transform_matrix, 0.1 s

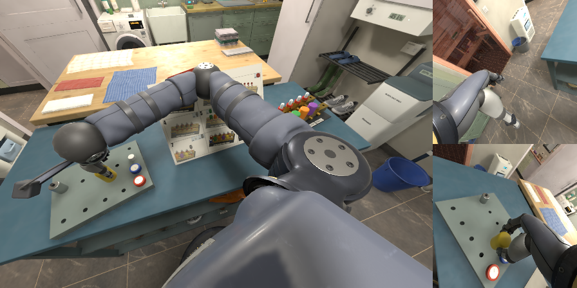R 490 45 118, 0 0 -100, 97 26 0, 30, tips 15 24 124, 24 69 126, 6 67 125, -10 41 58, -22 41 53. L 297 557 238, 0 0 -100, -88 -48 0, 96, tips 15 12 123, 21 -106 124, 4 -106 125, -13 -107 122, -28 -104 102. Base. Head -45 52. Camera 103 -53 521, 43 -43 -79, -71 -70 0
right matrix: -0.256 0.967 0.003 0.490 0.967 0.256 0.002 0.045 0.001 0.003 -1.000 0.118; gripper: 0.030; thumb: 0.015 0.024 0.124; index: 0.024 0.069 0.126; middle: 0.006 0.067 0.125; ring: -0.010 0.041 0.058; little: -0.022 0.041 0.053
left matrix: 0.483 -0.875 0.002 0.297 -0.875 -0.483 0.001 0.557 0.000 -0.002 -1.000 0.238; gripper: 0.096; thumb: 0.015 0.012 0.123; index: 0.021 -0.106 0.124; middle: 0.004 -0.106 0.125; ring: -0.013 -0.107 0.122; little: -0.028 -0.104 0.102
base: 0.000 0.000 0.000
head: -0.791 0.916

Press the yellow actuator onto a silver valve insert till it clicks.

right matrix: -0.307 0.952 0.003 0.475 0.952 0.307 0.002 -0.006 0.001 0.003 -1.000 0.134; gripper: 0.015; thumb: 0.020 0.064 0.107; index: 0.021 0.047 0.119; middle: 0.005 0.048 0.117; ring: -0.010 0.042 0.056; little: -0.021 0.041 0.052
left matrix: 0.484 -0.875 0.001 0.297 -0.875 -0.484 0.003 0.558 -0.002 -0.002 -1.000 0.239
